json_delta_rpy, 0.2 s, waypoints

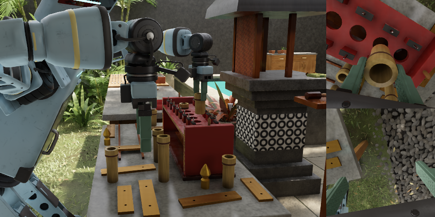R 352 -507 303, 0 0 -100, 0 -100 0, 110. L 616 40 283, 0 0 -100, 26 -97 1, 45. Base. Camera 306 -1151 506, 13 97 -22, 99 -14 -1

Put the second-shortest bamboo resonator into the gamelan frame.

{"right": {"position": {"x": -0.1, "y": 0.2, "z": 0.1}}, "left": {"position": {"x": 0.7, "y": 0.7, "z": -15.0}, "rotation": {"roll": 0.0, "pitch": 0.0, "yaw": 0.1}, "grip": 0.32}, "base": {"forward": -0.1, "left": 0.1, "turn_left": 0.0}}
